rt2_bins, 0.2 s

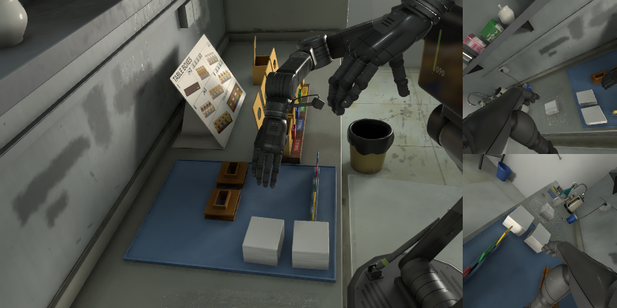R 519 -29 120, 12 -5 -99, 40 92 0, 96, tips 15 -18 120, 21 112 121, 4 112 122, -13 113 118, -28 110 98. L 433 292 473, 0 0 -100, -100 0 0, 96, tips 15 12 123, 21 -106 124, 4 -106 125, -13 -107 122, -28 -104 102. Base. Camera 732 864 793, -10 -83 -56, -98 18 -9

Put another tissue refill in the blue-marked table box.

0 144 162 122 128 128 127 0 128 128 128 128 128 128 128 128 128 128 128 128 128 128 128 128 128 128 128 128 128 0 128 128 128 128 128 128 128 128 128 128 128 128 128 128 128 128 128 128
